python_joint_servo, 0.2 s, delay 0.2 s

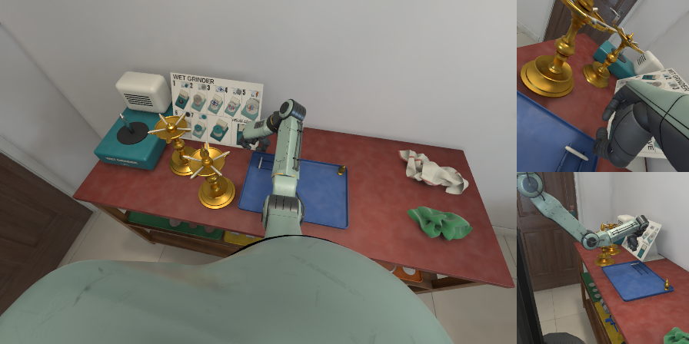R joints -20 34 72 40 -96 -77, 606 329 114, 4 6 -100, -24 97 5, 6, tips 22 39 129, 24 75 131, 8 52 89, -13 48 79. Torso joints 657. Base. Head 28 57. Camera 92 33 844, 48 26 -84, 47 -88 0
arm.servo_j([-0.340, 0.602, 1.253, 0.694, -1.684, -1.348])
arm.gripper.move(0.006)
arm.move_thumb(0.022, 0.039, 0.129)
arm.move_index(0.024, 0.075, 0.131)
arm.move_middle(0.008, 0.052, 0.089)
arm.move_ring(-0.013, 0.048, 0.079)
torso.move(0.657)
base.move(0.000, 0.000, 0.000)
head.move(0.490, 0.991)

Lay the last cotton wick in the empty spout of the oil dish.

arm.servo_j([-0.315, 0.714, 0.890, 0.656, -1.645, -1.443])
arm.move_thumb(0.022, 0.038, 0.128)
arm.move_index(0.024, 0.074, 0.131)
arm.move_middle(0.008, 0.053, 0.089)
